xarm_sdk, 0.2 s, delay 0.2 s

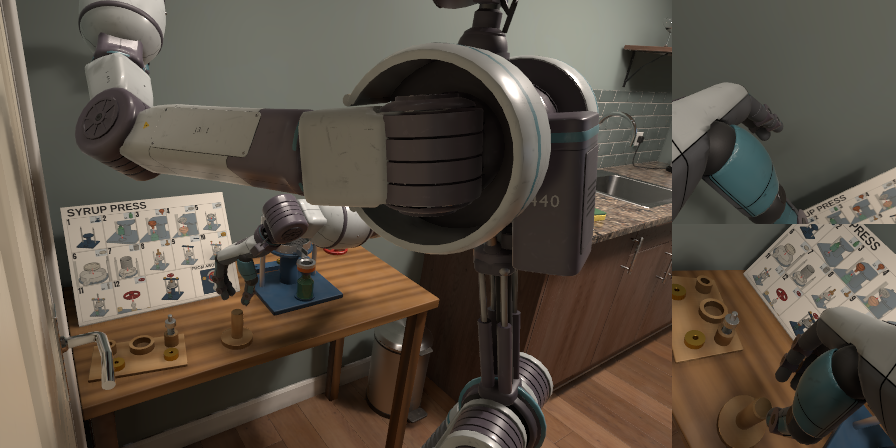R 533 34 125, 1 -1 -100, 99 16 1, 33, tips 21 31 153, 30 84 155, 6 85 154. L 861 47 618, 0 0 -100, -94 33 1, 119, tips 21 14 152, 30 -130 154, 6 -130 154. Base. Camera -184 685 705, 52 -77 -37, -80 -59 8
right.set_servo_cartesian([532.7, 33.8, 125.0, 179.7, 0.5, 99.1])
right.set_gripper_position(237)
right.move_thumb(21.5, 30.8, 153.1)
right.move_index(30.0, 84.1, 154.6)
right.move_middle(5.5, 84.5, 154.5)
left.set_servo_cartesian([861.4, 47.2, 618.1, 179.7, 0.2, -109.5])
left.set_gripper_position(850)
left.move_thumb(21.4, 13.5, 151.9)
left.move_index(29.9, -129.6, 153.6)
left.move_middle(5.8, -130.1, 154.5)
base.move(0.0, 0.0, 0.0)

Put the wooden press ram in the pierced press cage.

right.set_servo_cartesian([525.3, 44.6, 119.0, 179.7, 0.4, 99.1])
right.set_gripper_position(231)
right.move_thumb(21.4, 30.5, 153.1)
right.move_index(29.9, 84.9, 154.6)
right.move_middle(5.5, 84.5, 154.4)
left.set_servo_cartesian([861.4, 46.9, 618.1, 179.7, 0.2, -109.5])
left.move_thumb(21.3, 13.5, 151.9)
base.move(0.1, 0.0, 0.0)
